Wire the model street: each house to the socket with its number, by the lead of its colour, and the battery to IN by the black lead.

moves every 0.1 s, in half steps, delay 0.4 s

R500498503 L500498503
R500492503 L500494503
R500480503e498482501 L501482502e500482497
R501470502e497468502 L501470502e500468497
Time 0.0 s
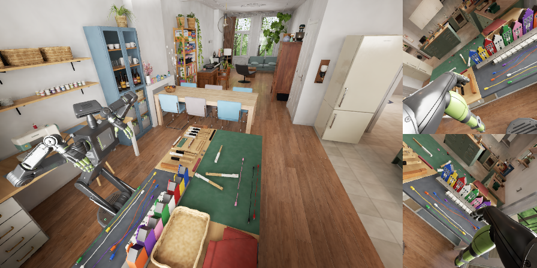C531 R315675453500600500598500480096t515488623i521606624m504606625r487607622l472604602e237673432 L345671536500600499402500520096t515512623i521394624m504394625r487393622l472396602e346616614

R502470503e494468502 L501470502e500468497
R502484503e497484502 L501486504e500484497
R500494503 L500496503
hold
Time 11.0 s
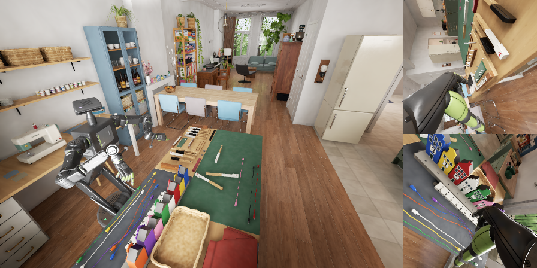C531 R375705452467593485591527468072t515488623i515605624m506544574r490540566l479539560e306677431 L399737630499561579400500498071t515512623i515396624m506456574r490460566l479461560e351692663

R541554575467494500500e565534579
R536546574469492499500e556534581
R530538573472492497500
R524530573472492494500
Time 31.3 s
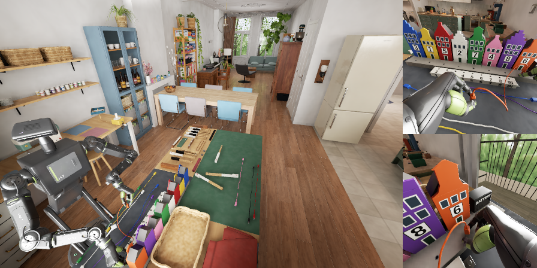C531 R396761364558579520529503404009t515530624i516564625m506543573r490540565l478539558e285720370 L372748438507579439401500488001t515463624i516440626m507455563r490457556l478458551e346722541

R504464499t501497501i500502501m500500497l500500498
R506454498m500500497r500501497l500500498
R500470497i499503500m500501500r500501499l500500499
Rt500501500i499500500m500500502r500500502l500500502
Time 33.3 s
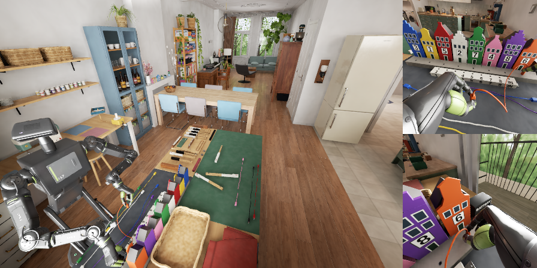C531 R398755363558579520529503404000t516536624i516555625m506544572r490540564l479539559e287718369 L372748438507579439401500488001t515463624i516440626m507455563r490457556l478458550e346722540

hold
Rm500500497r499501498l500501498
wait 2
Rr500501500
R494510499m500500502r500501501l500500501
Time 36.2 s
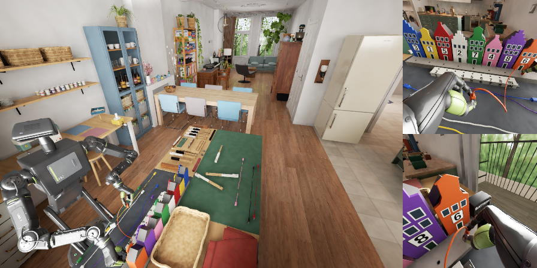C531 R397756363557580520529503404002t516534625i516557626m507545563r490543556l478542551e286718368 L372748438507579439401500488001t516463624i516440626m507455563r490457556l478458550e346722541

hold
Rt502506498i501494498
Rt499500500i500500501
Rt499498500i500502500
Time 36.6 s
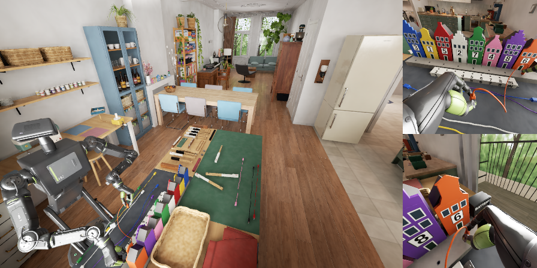C531 R397755363557580520529503404002t516534625i516557626m507545563r489543556l478542551e286718368 L372748438507579439401500488001t516463624i516440626m507455563r490457556l478458550e346722541

Rt499496500i500503499
Rt499493499i499507498m500500502r500499502l500499501
Rt499495499i499506499m500497504r501497504
Rt499499500i499503500m500500505r500499503l501497504
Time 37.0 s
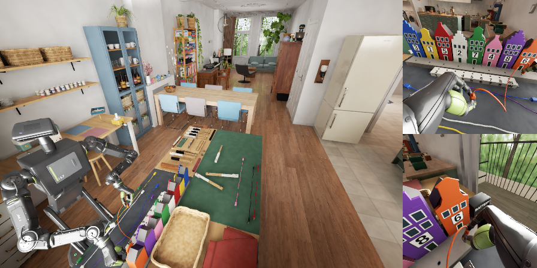C531 R397755363558579520529503404003t517534625i516559627m507545563r489543556l478542551e286718368 L372748438507579439401500488001t515463624i516440626m507455563r490457556l478458550e346722541

Rm500500504r500497504l501498506
Ri500499500m499502505r500498504
Rm499500506
Rm500499504r500500502l501500502
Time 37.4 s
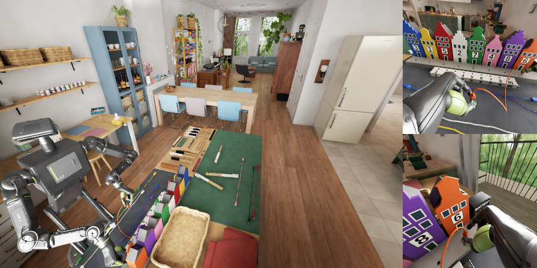C531 R397755363557579520529503404011t516528624i515564625m507544565r490542558l478541552e286718368 L372748438507579439401500488001t515463624i516440626m507455563r490457556l478458550e346722540

Rm500499503
R498496501r500501501
R500494503r500501501
R501490502r500501501
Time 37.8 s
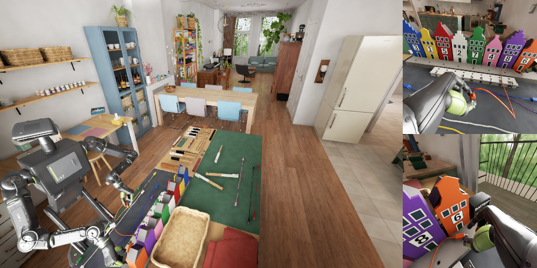C531 R397755363557579520529503404011t515529625i515565625m506544571r490539563l478539558e286718368 L372748438507579439401500488001t515463624i516440626m507455563r490457556l478458550e346722540

R501488502
Rr500500501
R498494501
R498496501
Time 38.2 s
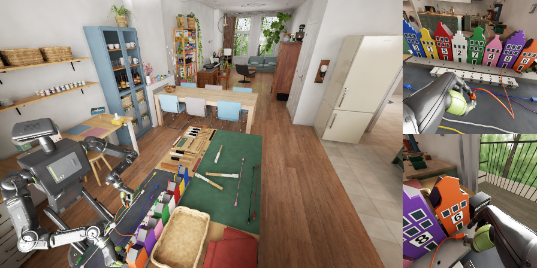C531 R397755363557579520529503404010t515529625i515565625m506543574r490540565l479539559e286718368 L372748438507579439401500488001t515463624i516440626m507455563r490457556l478458550e346722540

hold
hold
hold
hold
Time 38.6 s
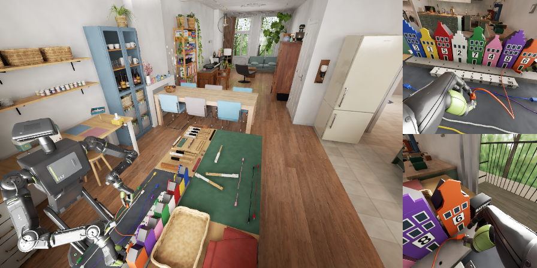C531 R398753363557579520529503404010t515529625i515565625m506543574r490540566l479539559e286717368 L372748438507579439401500488001t515463624i516440626m507455563r490457556l478458550e346722541

R497500500
hold
R497500500
hold
R498498501
R498498504t499506500i500495500
R493500513
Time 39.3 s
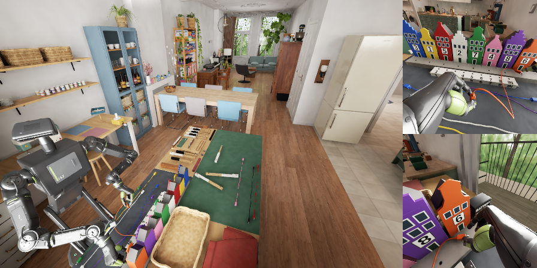C531 R398754363557579520529503404010t515529625i515565625m506543574r490540566l479539559e286717368 L372748438507579439401500488001t515463624i516440626m507455563r490457556l478458550e346722541

R487502523t500506500i501495500
R491502517t501506500i501494500
Rt500506500 Lt500488496i502513496
R498500501t500506500i500494500
R499502498t500505500i501494500
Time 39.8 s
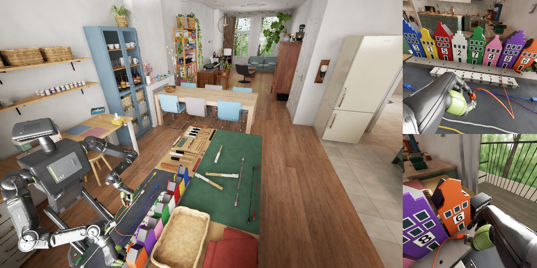C531 R397754364557579520528503404004t515533625i515561626m506543574r490540566l479539559e286718369 L372748438507579439401500488001t515463624i516440626m507455563r490457556l478458550e346722541

R501502489t500505498i500496498
R504500479t501510497i502491497m500500497r500500497l500500498
R504496482t500506498i500496499 Lt501489497i502512496
R499496493t500503499i500499500r500501498l500501498
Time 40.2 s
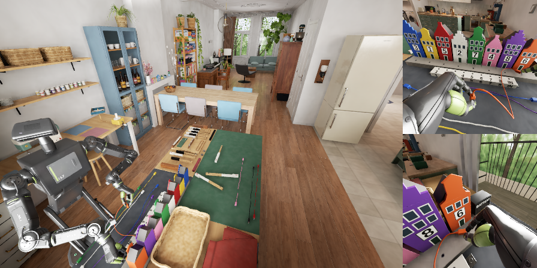C531 R396755366557579520529503404000t515540625i516555626m506543574r490540566l479539559e286719369 L372748438507579439401500488001t514463624i516440626m507455563r490457556l478458550e346722541

Rt500503499i500501500m500500501r500501500l500501500
Rt501506498i501496499m500500501 Lt502490497i502511497
Ri501495498m500500499l501500500 Lt502491497i502510497
Rt500505498i500497499r500500499l500500499
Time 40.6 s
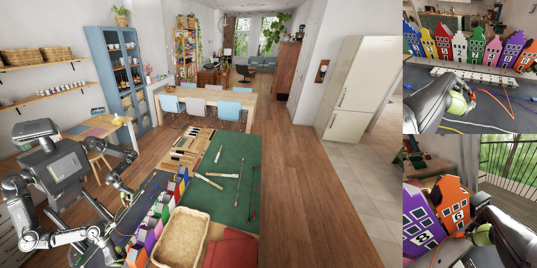C531 R397755363557579520529503404000t515540625i517551625m506543572r490540564l479539558e286718369 L372748438507579439401500488001t514463624i516440626m507455563r490457556l478458550e346722541

Rt501506498i501495498l500500499 Lt501492497i501509497
Rm500500498r500500498l500500498 Ll500500501
Rt501505498 Lt501492498i501508498r500500501
R496502508 Lt501490497i501510497
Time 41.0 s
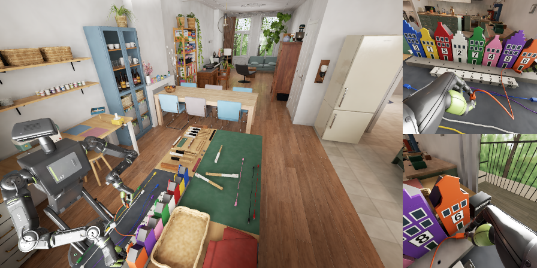C531 R397755363557579520529503404000t515541625i517552626m506543571r490541564l479540558e286718369 L372748438507579439401500488001t514463624i516440626m507455563r490457556l478458550e346722541

R494508515t500505498m500500499r500501499 Lt502489497
R494512512i500496499 Lt501490497r500500499
R495512507 Lt502491497
R494514502 Li502509497
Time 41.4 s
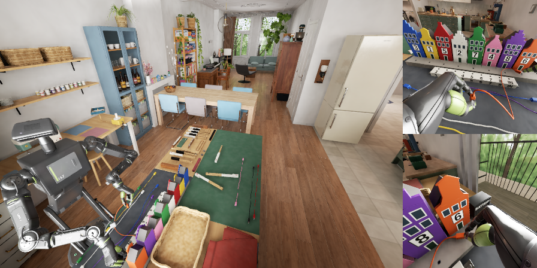C531 R397755363557579520528503404000t515541624i517552626m506543569r490541562l479540556e286718369 L372748438507579439401500488001t514463624i516440626m507455563r490457556l478458551e346722541

R494516502i501495498 Lt501492497
R494516502e499500498 Lt501492498
R494512502t501504499i501496499 Lt501491497i501510497
R496508498t500507498i501493498 Lt502489497i501511497
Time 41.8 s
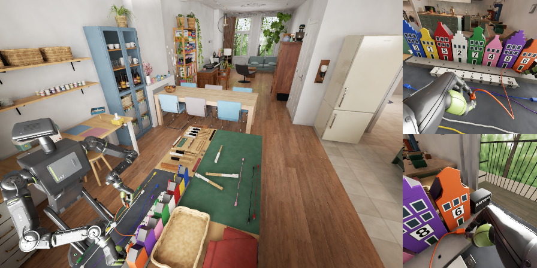C531 R396758365557579520529503404000t514541624i517553626m506543569r490541561l479540555e285720370 L372748438507579439401500488001t515463624i515440626m507455563r490457556l478458551e346722541

R499506498t501514494i503485494m500501499r500500499l500501499
R502492499t501519491i504480490m500501498r499501498l500501498
R503478498i502481491m500500497r499500497 Lt501491497i501510497
R506470498t500510496i500490496m500500497r500501497l501501498 Lt501492497i501509497
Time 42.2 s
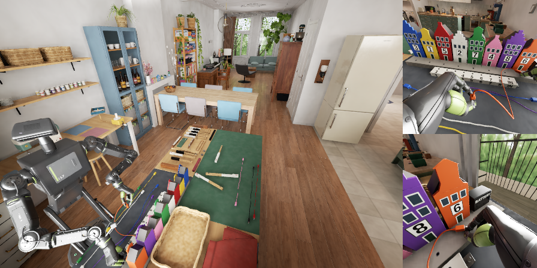C531 R395761366558579520529503404000t516542624i517553626m506543569r490541561l479540555e285720370 L371748438507579439401500488001t515464624i516440626m507455563r490457556l478458551e346722540

R502474499t501501499i501499500m500500497l500501498 Lt501493498i501508498
R498482501t501500499i502499500m500501498 Lt501493498i501507498m500500501r500500501
Rm500500501r500500501l500499501 Lm500501501
Rm500500503r500499502 Ll501500501
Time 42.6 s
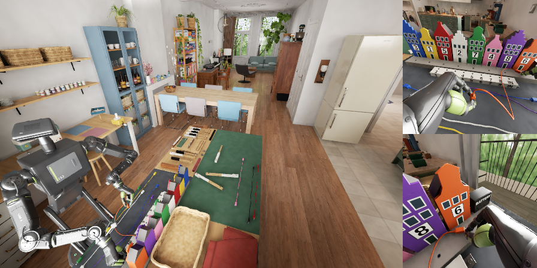C531 R396758365557579520529504404000t514543623i517552625m506544566r490542559l478541553e285720369 L372749438507579439401500488001t515463624i515440626m507455563r490457556l478458551e346722540

Rr500499502l501499502 Lt501493498m500500501r500500501
R499496498m500500502
R496490498t500498500i499501500m500499503r500500502l501500502
R492482499t500489501i498509501m500499505r500498503l500500502 L497496502
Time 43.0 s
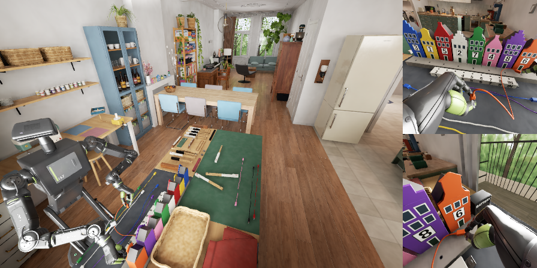C531 R397756365557579520529503404000t514541623i518553626m506544565r490542558l478541553e286719369 L372748438507579439401500488001t515464624i515440626m507455564r490457557l478458552e346722540

R487472500498498501500t500485501i498515501m500500506r500497504 L499496511
R486466501495496504500i498513500m500500505r500498503l500500502 L499494524
R488466504488490507500r500500502 L502490547
R489470509480484513500t501499500l500500502 L503488569
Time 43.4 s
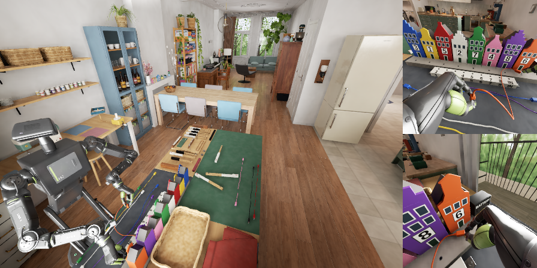C531 R396755365557580520528503404000t514540623i518554626m506544569r490541560l479540555e286718369 L372748438507579439401500488001t515464624i515440626m507455564r490457558l478458552e346722540

R495478517472480520500r500501501 L505486587e484446592
R500484523467474523500i499500500r500501501 L507484602e478426604
R501492524464472526500r500501501l500499501 L509482608e469412606
R501496524463470527500t500501501r500500501 L506484605e461402599
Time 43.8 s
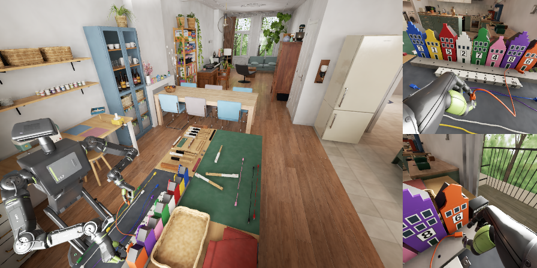C531 R394749365553583517534498406014t514526624i516567626m506543574r490539564l479540557e284717366 L372747446507579439401500488001t515464624i515440626m507455564r490457558l478458552e345720546

R501494524463470527500 L503484594
R501494524463472527500t500501500l501500501 L501486586
R500498526463472527500e527474509 L497492571
R501498524463470527500 L497494558
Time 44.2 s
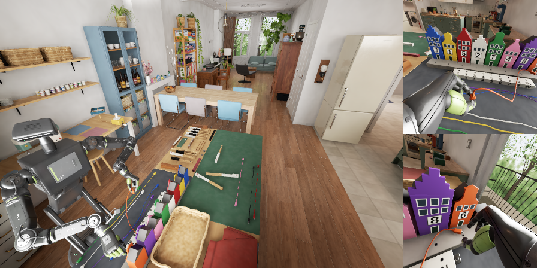C531 R393747369536593503552483417014t515527624i515568626m506543575r490540565l478540559e288712365 L374744468507579439401500488001t515464624i515440626m507455564r490457558l478458552e340705567

R503496523464470526500 L494496548
R506498523464470526500 L492498542
R509500524461470525500 L491498540
R514500524461472525500 L491500540501500502500
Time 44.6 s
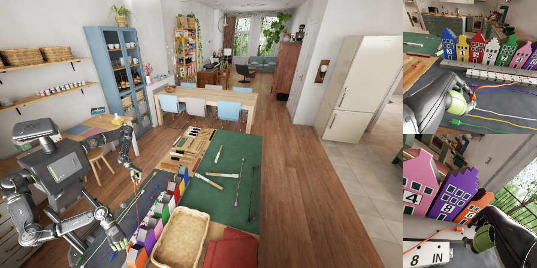C531 R393747374518597481573474437013t515528624i515568626m506543575r490540566l479539560e294707367 L374742485507579439401500488001t515464624i515440626m507455564r490457558l478458552e331684582

R520500522463472527500 L493498536
R522502521463470527500 L495498532
R523502520464470526500e531478536 L495498522
R521504519466472524500 L496498514
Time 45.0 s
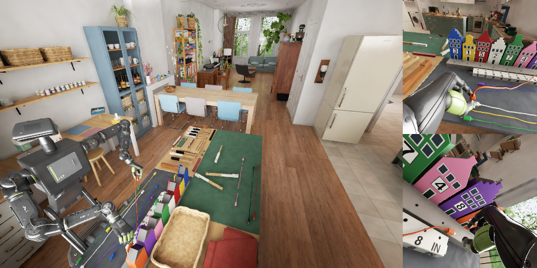C531 R395747378507590457590475463013t515528624i515568626m506543575r490540566l479539560e300702371 L373742495507579439401500488001t515464624i515440626m507455564r490457558l478458552e326671586

R518506516469474522500 L497498505
R514514514474478518500
R510516510480484513500
R505518506488490507500
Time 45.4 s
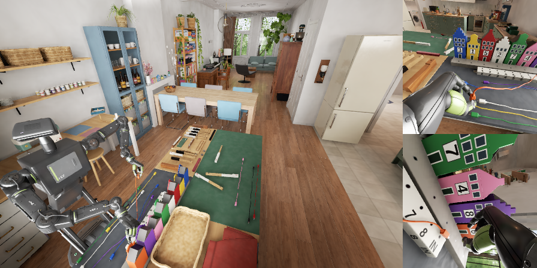C531 R400747382503575434599487490013t515528624i515568626m506543575r490540566l479539560e307699379 L372742501507579439401500488001t515464624i515440626m507455564r490457558l478458552e323663587

R501516502494496502500
R497512500
hold
hold
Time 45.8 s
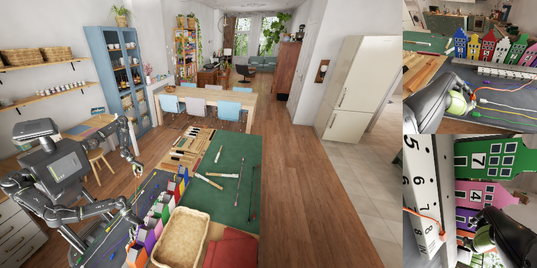C531 R403750384505562422600499505013t515528624i515568626m506543575r490540566l479539560e311698386 L372742501507579439401500488001t515464624i515440626m507455564r490457558l478458552e322662587

hold
hold
hold
R494498505 L500496503
